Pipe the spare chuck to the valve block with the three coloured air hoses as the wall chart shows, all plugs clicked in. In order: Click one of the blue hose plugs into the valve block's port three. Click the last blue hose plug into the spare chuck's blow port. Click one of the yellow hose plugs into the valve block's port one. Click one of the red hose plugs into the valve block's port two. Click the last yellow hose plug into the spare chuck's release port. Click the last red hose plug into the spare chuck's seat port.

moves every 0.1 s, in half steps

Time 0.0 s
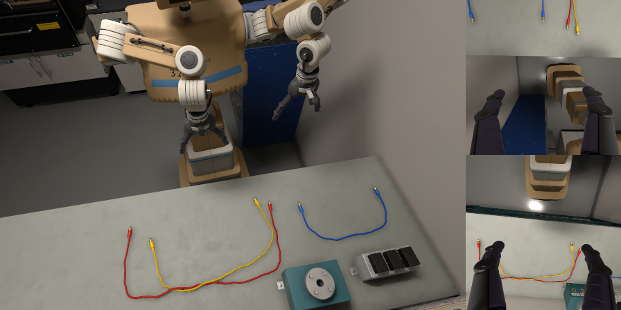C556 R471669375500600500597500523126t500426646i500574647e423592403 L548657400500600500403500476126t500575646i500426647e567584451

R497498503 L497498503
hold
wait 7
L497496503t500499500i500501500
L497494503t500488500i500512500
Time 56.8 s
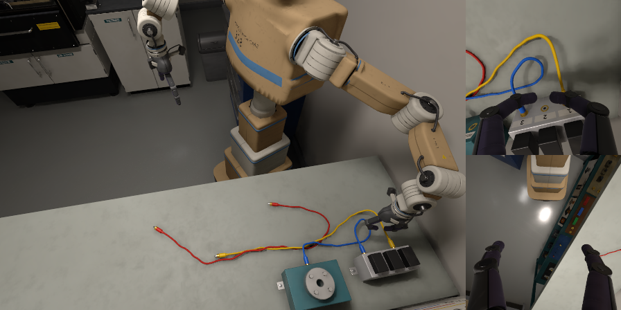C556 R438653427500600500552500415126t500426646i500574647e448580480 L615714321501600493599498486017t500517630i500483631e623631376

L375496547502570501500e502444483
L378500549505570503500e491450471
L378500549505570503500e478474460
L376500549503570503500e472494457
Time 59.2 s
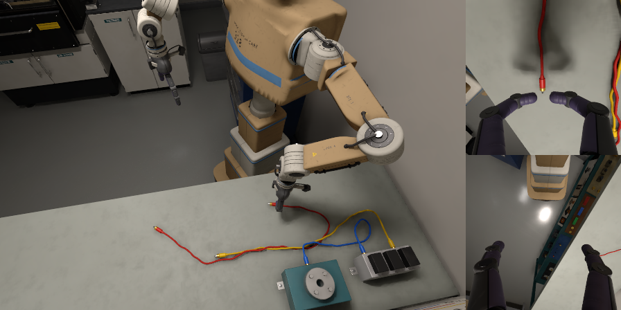C556 R438653427500600500552500415126t500426646i500574647e448580480 L536720350495600501489500401017t500517630i500483631e582618342

L501512504t500504500i500496500
L501526504
L500542502500502500500
L500552502
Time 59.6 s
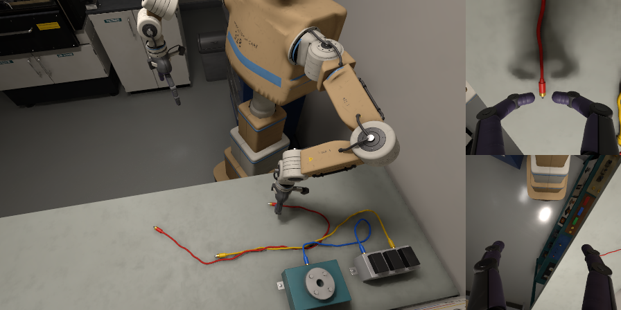C556 R438653427500600500552500415126t500426646i500574647e448580480 L535727350495600501488500401025t500521630i500479631e579620341

L499550502e479530499
L499538502e485524499
L503526503
L501516504
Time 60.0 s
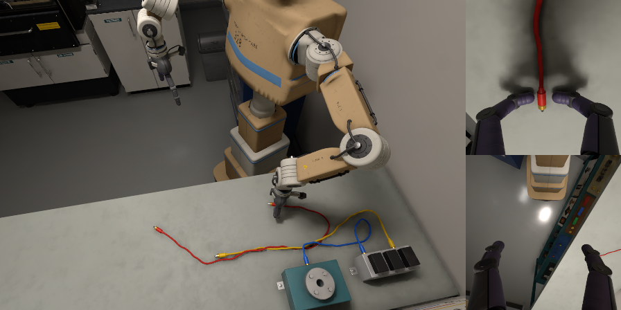C556 R438653427500600500552500415126t500426646i500574647e448580480 L535735350495600501488500401025t500521630i500479631e575624341

hold
hold
hold
L500498502t500494500i500505500
hold
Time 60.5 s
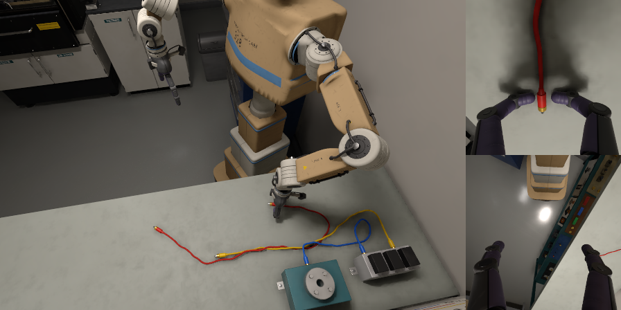C556 R438653427500600500552500415126t500426646i500574647e448580480 L535736350495600501488500401020t500518630i500481630e575625341

L501498504t500495500i500505500
Lt500497500i500505500
Li500505500
Lt500498500i500505500
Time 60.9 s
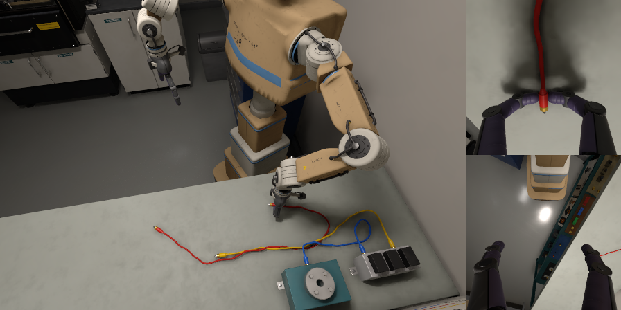C556 R438653427500600500552500415126t500426646i500574647e448580480 L535736350495600501488500401011t500514630i500486631e575625341

L502498501t500499499i500504498
Lt500494495i500512492
Lt500488492i500519487
L501496504t500487492i500520487
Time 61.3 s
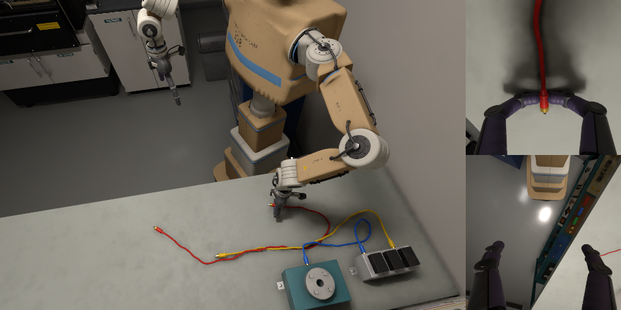C556 R438653427500600500552500415126t500426646i500574647e448580480 L535736350495600501488500401007t500513629i500489629e575625341

L501486504t500486492i500520488
L500472502
L499460502i500520488
L499454502
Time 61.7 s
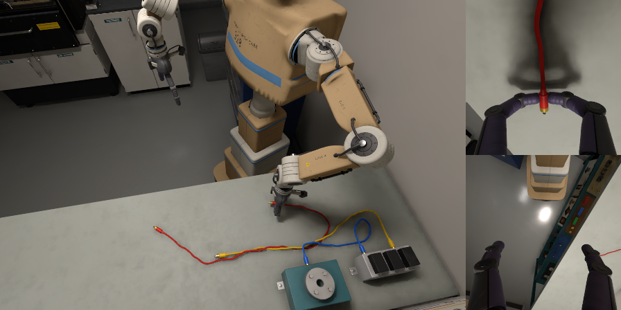C556 R438653427500600500552500415126t500426646i500574647e448580480 L535730350495600501488500401007t500512629i500489629e577623341

L501456504
L501466504
L500480502
L500490502
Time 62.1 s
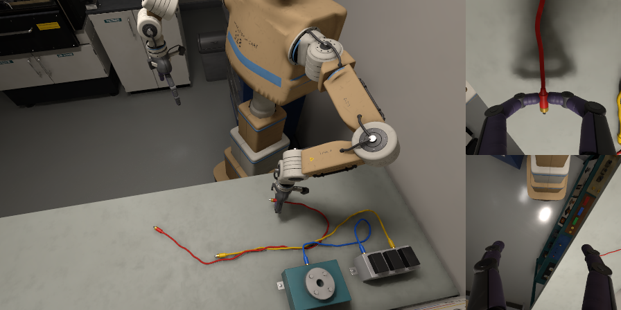C556 R438653427500600500552500415126t500426646i500574647e448580480 L535725350495600501488500401007t500512629i500489629e580621341

hold
hold
hold
hold
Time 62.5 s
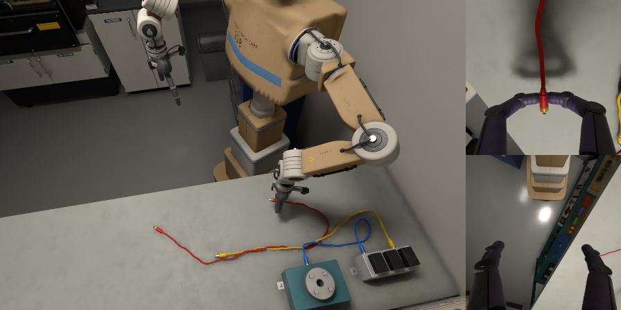C556 R438653427500600500552500415126t500426646i500574647e448580480 L535725350495600501488500401007t500512629i500489629e581620341

hold
L512482497500492500500
L527466492500482500500
L553454482500462500500
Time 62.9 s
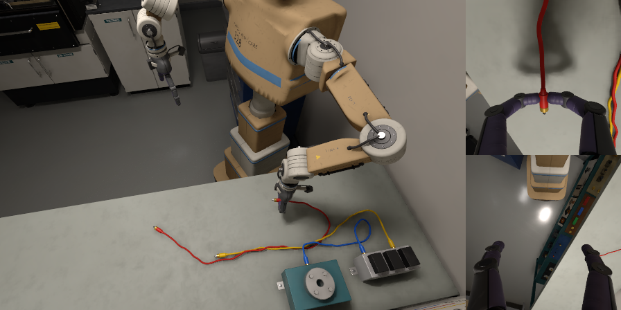C556 R438653427500600500552500415126t500426646i500574647e448580480 L539721348495600500496500400007t500512629i500489629e584619343

L576452472500444500500
L595462466500432500500
L602478462500430500500
L604492460500428498500e576496554
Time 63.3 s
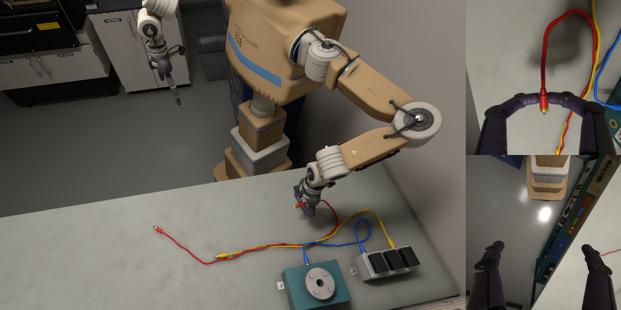C556 R439653427500600500552500415126t500426646i500574647e448580480 L558715341495600498542501409007t500512629i500489629e604616352

L605498457500428498500
L604500460500430498500
L607500459500430498500
L606498459498430500500
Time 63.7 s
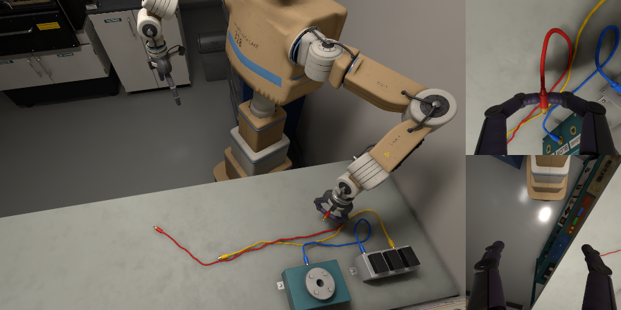C556 R438653427500600500552500415126t500426646i500574647e448580480 L579715331497600497581501441007t500512629i500489629e615616362

L605498457498428500500e528506534
L604498460500430498500
L602502460500430498500
L600508461500432498500
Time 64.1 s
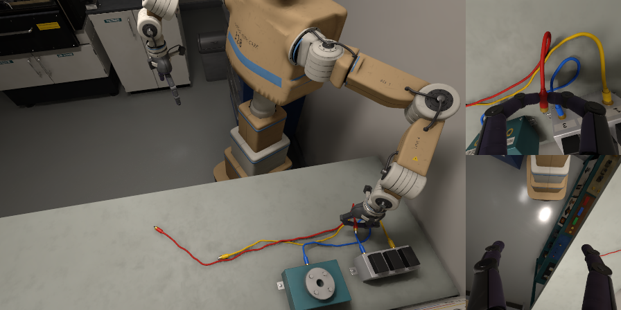C556 R438653427500600500552500415126t500426646i500574647e448580480 L600716323499600496599501487007t500512629i500489629e620616367

L589518467498440499500
L572530473498454499500
L549538482498470499500
L528534489500486498500
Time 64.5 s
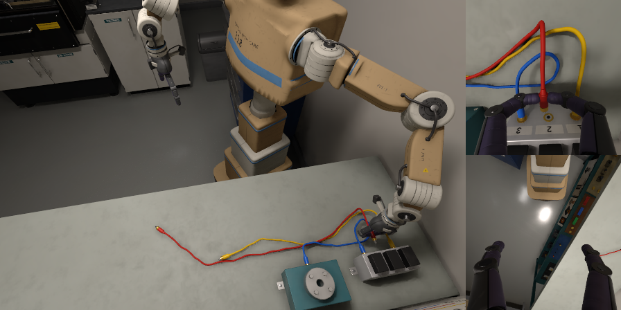C556 R438653427500600500552500415126t500426646i500574647e448580480 L614723317500600496599500517007t500513629i500489629e617619365

L516526496500494498500
hold
L501502504
hold
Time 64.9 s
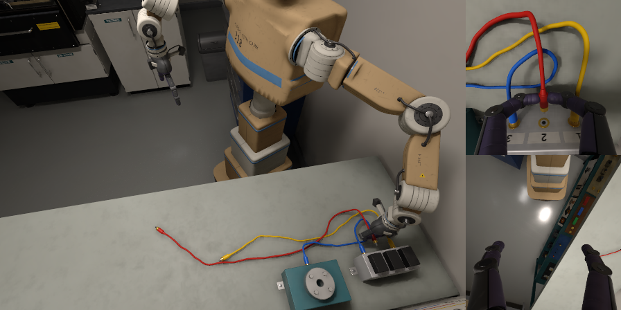C556 R438653427500600500552500415126t500426646i500574647e448580480 L615726317501600496598500518007t500513629i500489629e616621363

hold
hold
hold
hold
L499494506
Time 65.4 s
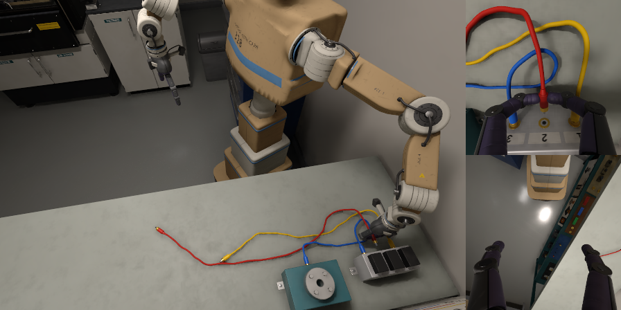C556 R438653427500600500552500415126t500426646i500574647e448580480 L615726316501600496598500518007t500513629i500489629e615621363

hold
hold
hold
L501496496496502499500
L502496489494502499500
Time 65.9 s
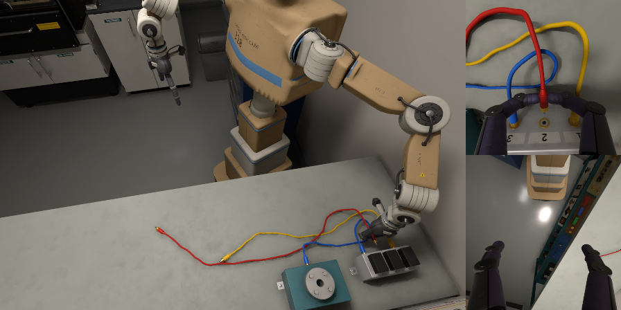C556 R438653427500600500552500415126t500426646i500574647e448580480 L615726316501600495598500517007t500513629i500489629e616621363

L503496487492504500500e500510500
L502496489494504499500
L502496491496502499500
L502496491
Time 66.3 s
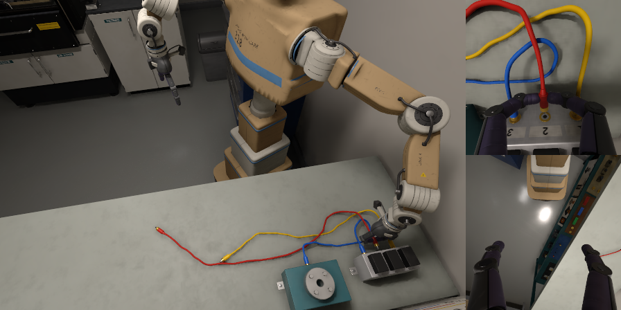C556 R438653427500600500552500415126t500426646i500574647e448580480 L615726313501600491599500515007t500513629i500489629e616622364

L502496491
L503496493
L503496495
L503494495
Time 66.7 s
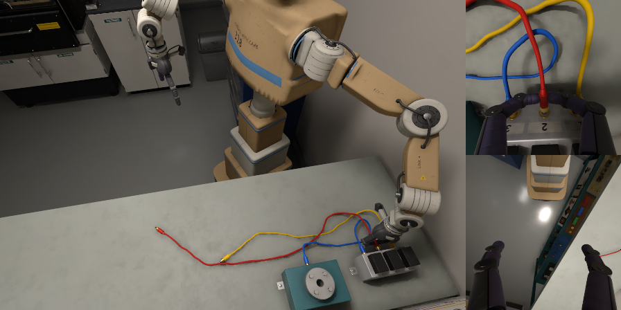C556 R438653427500600500552500415126t500426646i500574647e448580480 L616726311501600491599500515007t500513629i500489629e614622362

L503494493
L502494491
L502496489
L501496487
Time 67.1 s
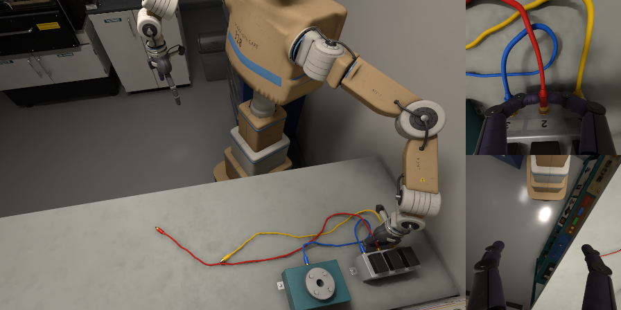C556 R438653427500600500552500415126t500426646i500574647e448580480 L616726310501600491599500515007t500512629i500489629e613622360

L501496487
L503496485
hold
hold
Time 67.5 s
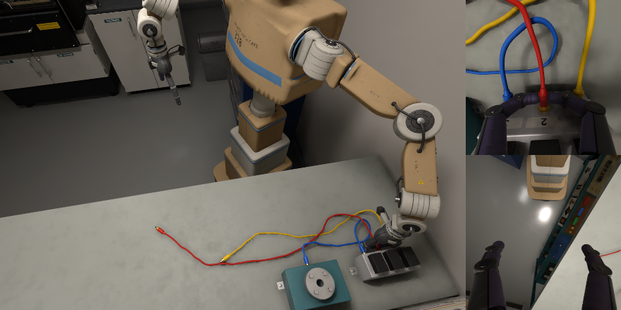C556 R438653427500600500552500415126t500426646i500574647e449580480 L616726308501600491599500515007t500512629i500489629e611623359

hold
hold
hold
hold
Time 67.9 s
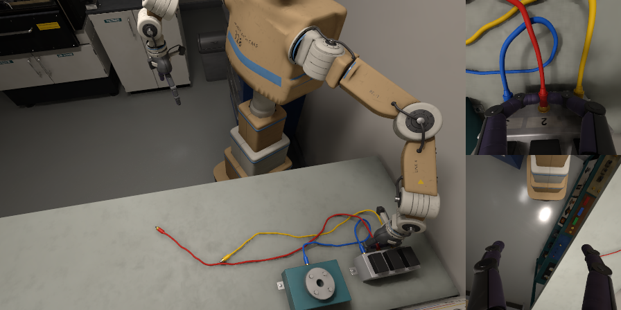C556 R438653427500600500552500415126t500426646i500574647e449580480 L616726308501600491599500515007t500512629i500489629e611623359

hold
hold
hold
hold
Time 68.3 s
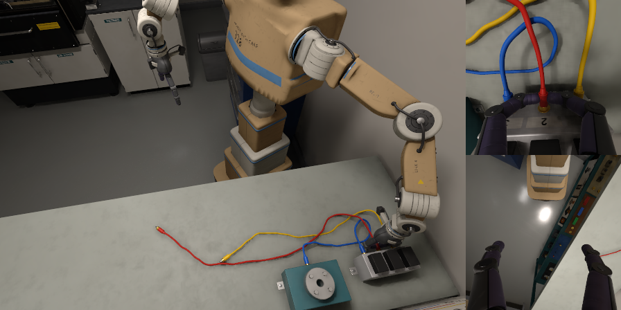C556 R438653427500600500552500415126t500426646i500574647e449580480 L616726308501600491599500515007t500512629i500489629e611623359

hold
L500494498
L500494502
L499494504
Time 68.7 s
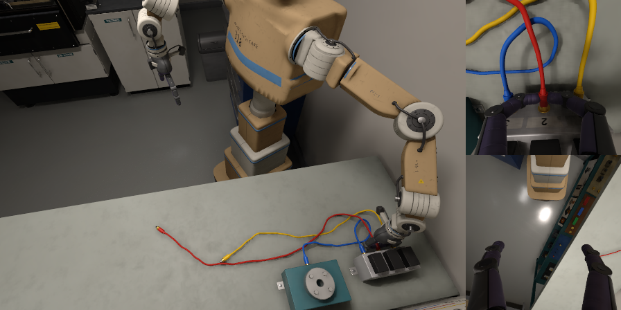C556 R438653427500600500552500415126t500426646i500574647e449580480 L616726309501600490599500515007t500512629i500489629e612622359

L499494506
L499494506
hold
hold
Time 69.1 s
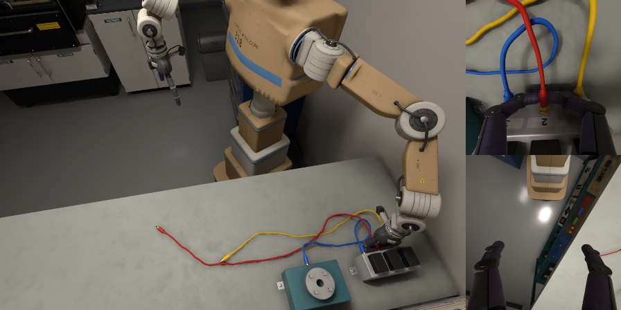C556 R438653427500600500552500415126t500426646i500574647e448580480 L616726309501600490599500515007t500512629i500489629e613622360

hold
hold
L500494508
Lt500486490i500520488
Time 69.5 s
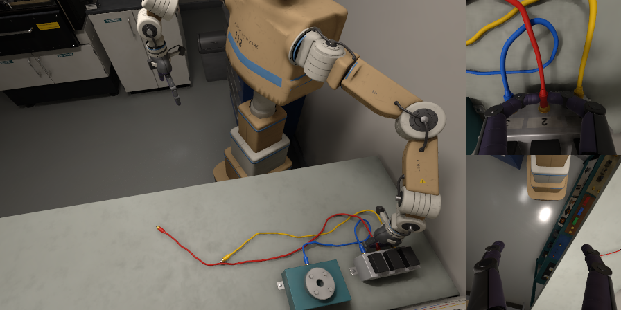C556 R438653427500600500552500415126t500426646i500574647e448580480 L616726309501600490599500515007t500512629i500489629e613622360

hold
hold
hold
hold
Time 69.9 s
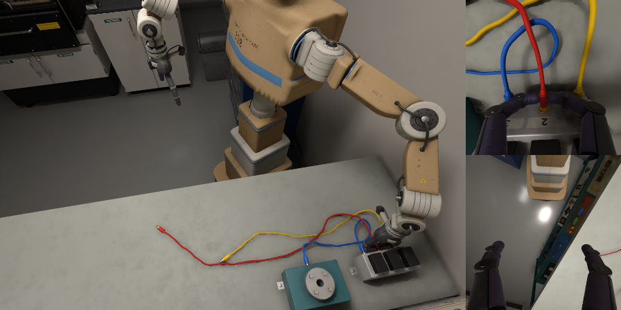C556 R438653427500600500552500415126t500426646i500574647e448580480 L616726309501600490599500515007t500512629i500489629e613622360

hold
hold
hold
hold
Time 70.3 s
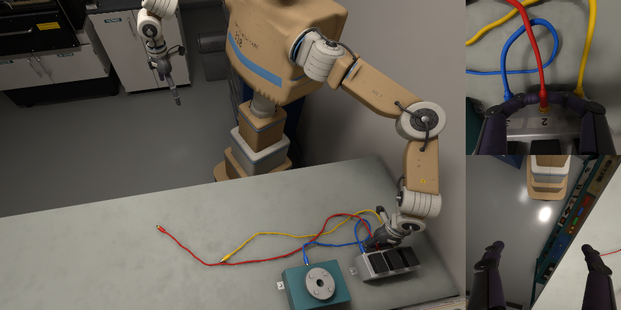C556 R438653427500600500552500415126t500426646i500574647e448580480 L616726309501600490599500515007t500512629i500489629e613622360

hold
hold
hold
hold
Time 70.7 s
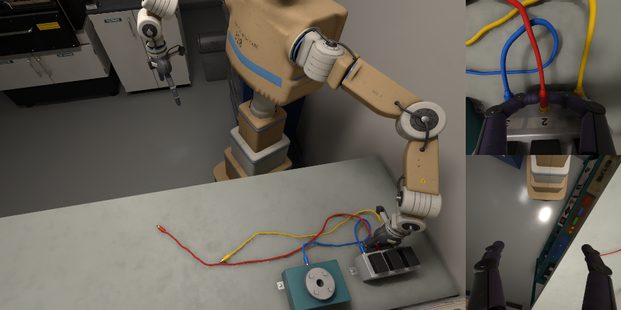C556 R438653427500600500552500415126t500426646i500574647e448580480 L616726309501600490599500515007t500512629i500489629e613622360

hold
hold
hold
hold
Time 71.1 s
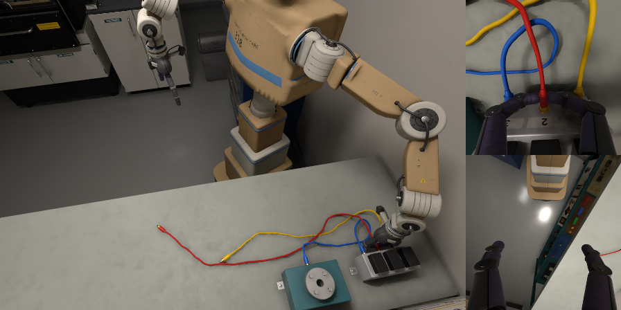C556 R438653427500600500552500415126t500426646i500574647e448580480 L616726309501600490599500515007t500512629i500489629e613622360

hold
hold
hold
hold
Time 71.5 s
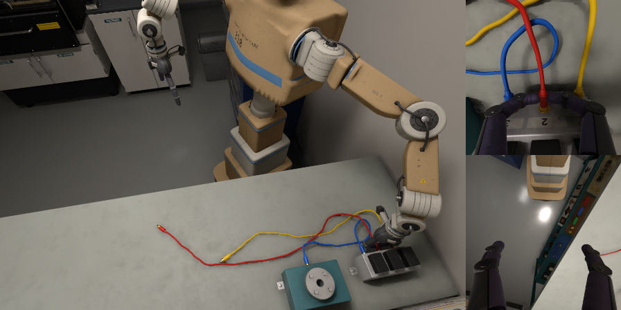C556 R438653427500600500552500415126t500426646i500574647e448580480 L616726309501600490599500515007t500512629i500489629e613622360

hold
hold
hold
hold
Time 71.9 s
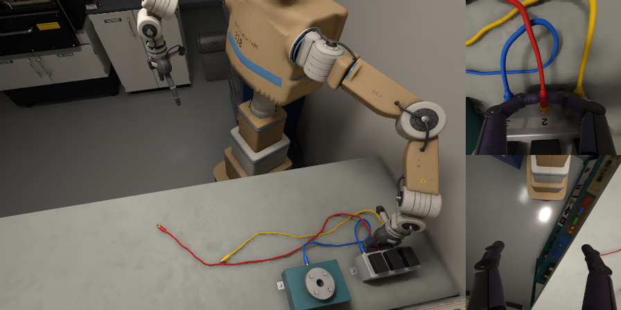C556 R438653427500600500552500415126t500426646i500574647e448580480 L616726309501600490599500515007t500512629i500489629e613622360

hold
hold
hold
hold
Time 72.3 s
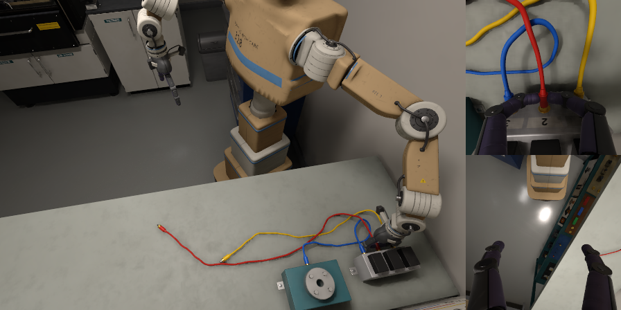C556 R438653427500600500552500415126t500426646i500574647e448580480 L616726309501600490599500515007t500512629i500489629e613622360

hold
hold
hold
hold
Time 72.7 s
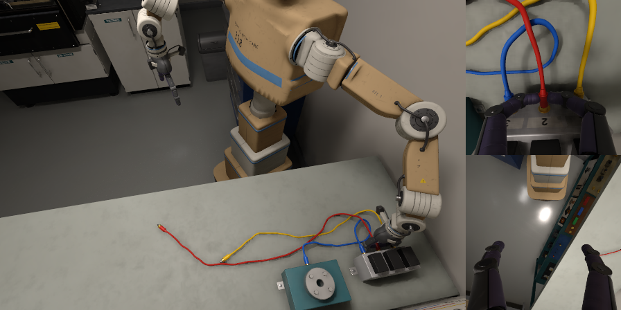C556 R438653427500600500552500415126t500426646i500574647e448580480 L616726309501600490599500515007t500512629i500489629e613622360

hold
hold
hold
hold
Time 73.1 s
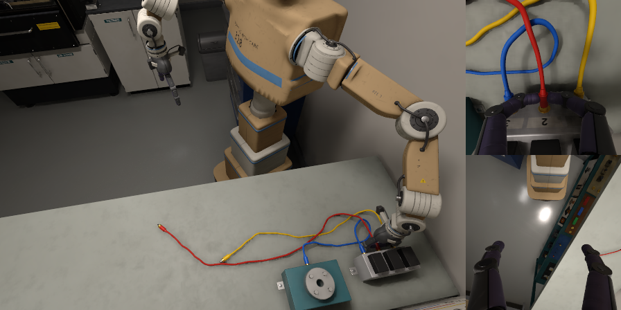C556 R438653427500600500552500415126t500426646i500574647e448580480 L616726309501600490599500515007t500512629i500489629e613622360

hold
hold
hold
hold
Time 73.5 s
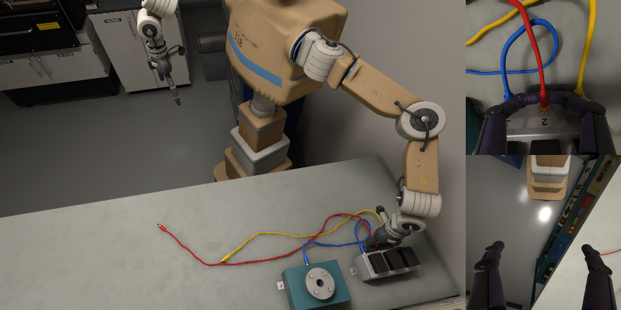C556 R438653427500600500552500415126t500426646i500574647e448580480 L616726309501600490599500515007t500512629i500489629e613622360

hold
hold
hold
hold
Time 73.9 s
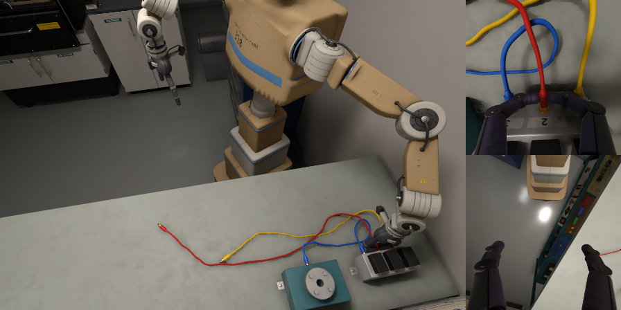C556 R438653427500600500552500415126t500426646i500574647e448580480 L616726309501600490599500515007t500512629i500489629e613622360

hold
hold
Lt500489492i500516492
Lt500495497i500507497
Lt500501500i500499500
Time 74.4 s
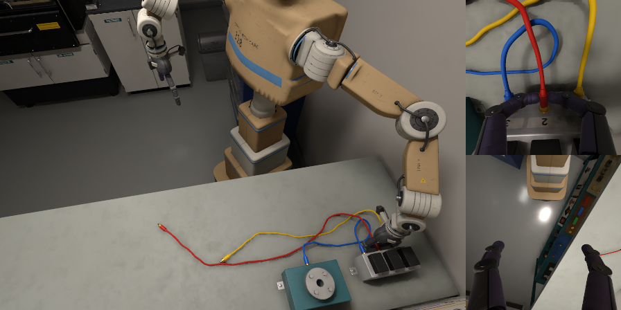C556 R438653427500600500552500415126t500426646i500574647e448580480 L616726309501600490599500515008t500513630i500488630e613622360

Lt500503500i500498500
Lt500504500i500497500
hold
Li500498499
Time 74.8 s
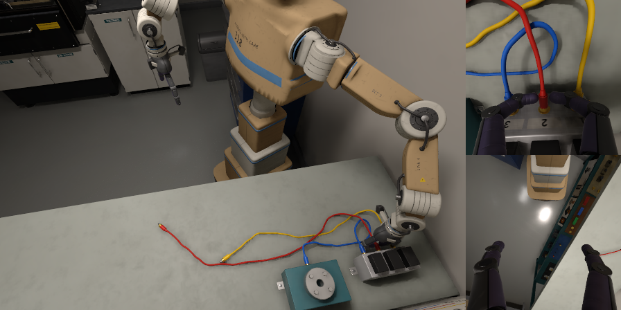C556 R438653427500600500552500415126t500426646i500574647e448580480 L616726309501600491599500515015t500517630i500485630e613622361

hold
L501494506
L498484519
L494470534500502500500t500500499
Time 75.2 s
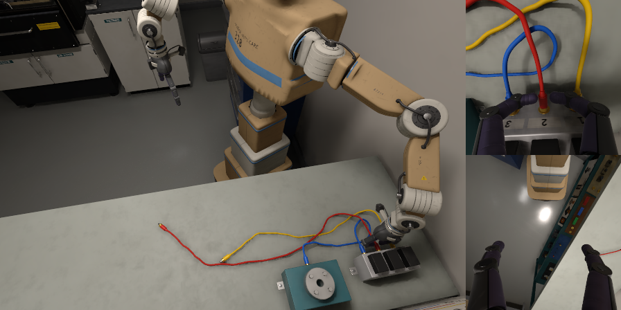C556 R438653427500600500552500415126t500426646i500574647e448580480 L616724311502600490599500515017t500517630i500484629e614622362

L470450540500518500500t500500499i500500501
L444438533502540501500t500500501i500499501
L410452529504556501500
L387480524504564501500e483490479
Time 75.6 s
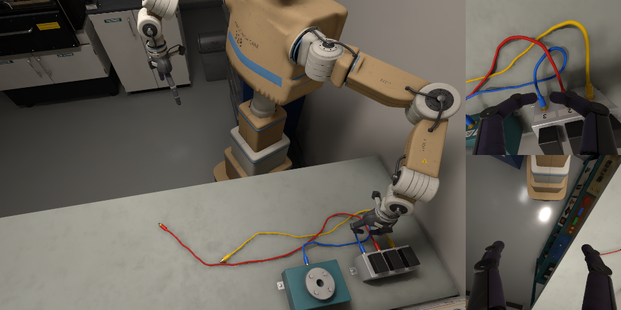C556 R438653427500600500552500415126t500426646i500574647e448580480 L603715317499600491599500487017t500517630i500483630e619616367

L376498522504566499500e469502462
L374502523504568499500e458504452
L388500522504560499500e454504451
L402500519504552501500e453504455
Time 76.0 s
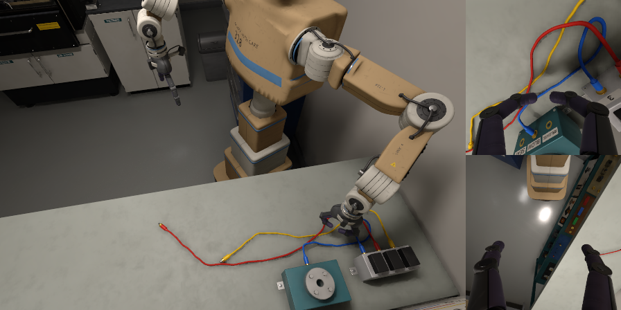C556 R438653427500600500552500415126t500426646i500574647e448580480 L578716321497600495583499445017t500517630i500483630e612616359

L427498515502536501500
L453498511502520500500
L478498509
hold
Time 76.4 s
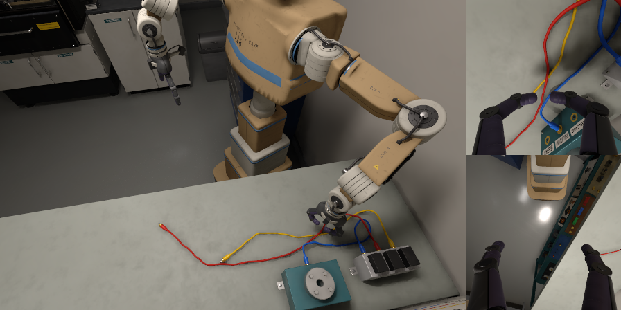C556 R438653427500600500552500415126t500426646i500574647e448580480 L570716323497600496575500434017t500517630i500483630e607616354

hold
hold
L500496502
hold
L500498500
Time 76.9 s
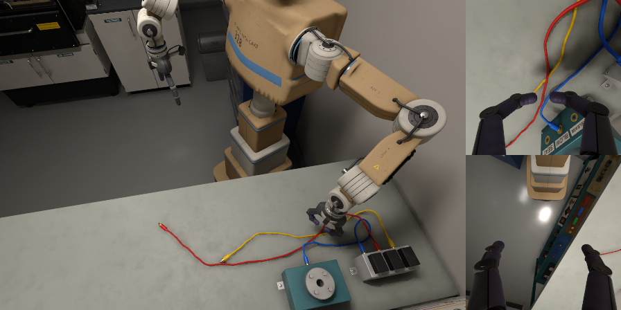C556 R438653427500600500552500415126t500426646i500574647e448580480 L570716323497600497576500435017t500517630i500483630e607616354

L500498500
hold
L500496502
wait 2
B503500498
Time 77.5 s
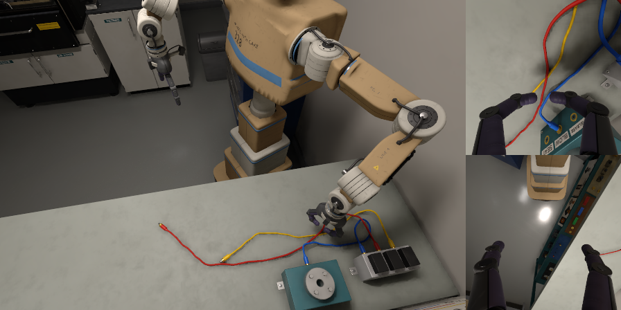C556 R438653427500600500552500415126t500426646i500574647e448580480 L570716322497600497576500435017t500517630i500483630e606616354

B510499494
B518498488
B526497483
B532496479
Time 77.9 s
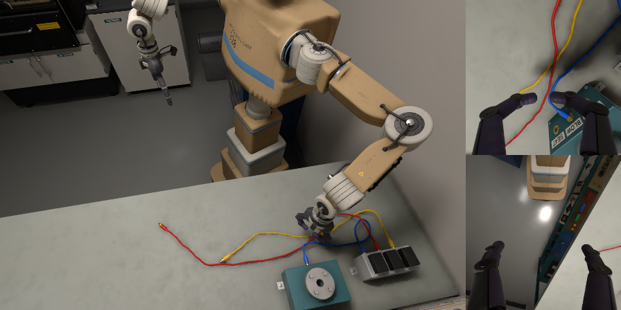C556 R429653427500600500549500413126t500426646i500574647e442580480 L557716317497600497573500432017t500517630i500483630e596616349

B539496475
B543495472
B545495471
B546494470
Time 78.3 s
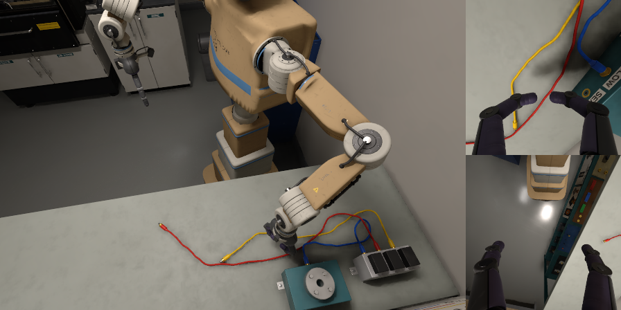C556 R410653428500600500542500409126t500426646i500574647e428580479 L528716308497600497568500426017t500517630i500483630e571616337

B545494470
B543495472
B539496474
B532496479
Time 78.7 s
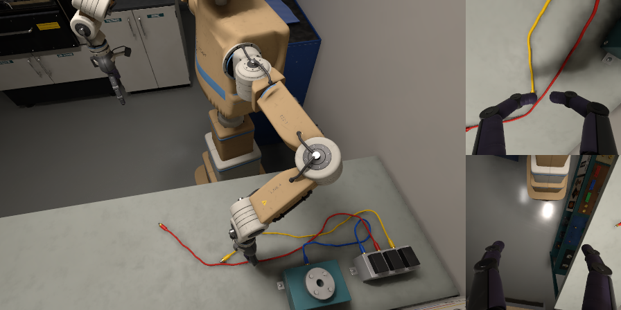C556 R391653430500600500535500406126t500426646i500574647e412580481 L499716302497600497562500421017t500517630i500483630e545616327

B525497484
B519498488
hold
hold
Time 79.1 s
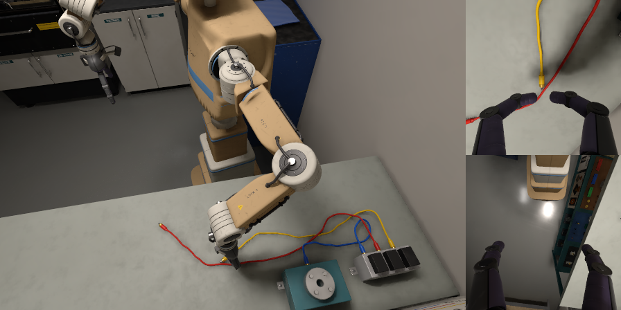C556 R384653431500600500532500405126t500426646i500574647e406580482 L489716300497600497559500420017t500517630i500483630e533616324

hold
hold
hold
hold
